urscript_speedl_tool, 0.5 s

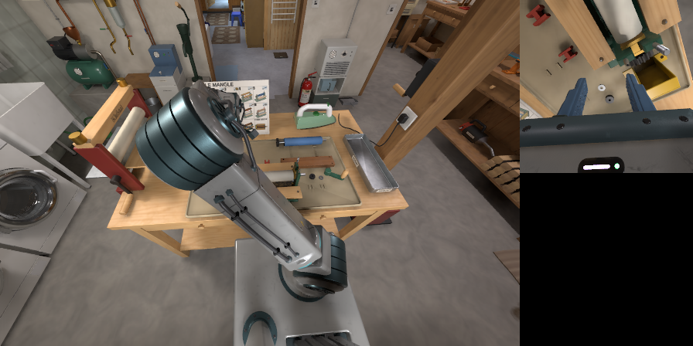R -99 526 475, -1 100 1, -37 0 -93, 52. Base. Camera 741, 0 81 59, 100 0 0

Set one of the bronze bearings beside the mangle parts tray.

speedl(in_tool([-0.002, 0.107, 0.024, -0.01, 0.00, -0.77]), a=5)
rq_move(135)
set_base([0.000, 0.000, 0.000])
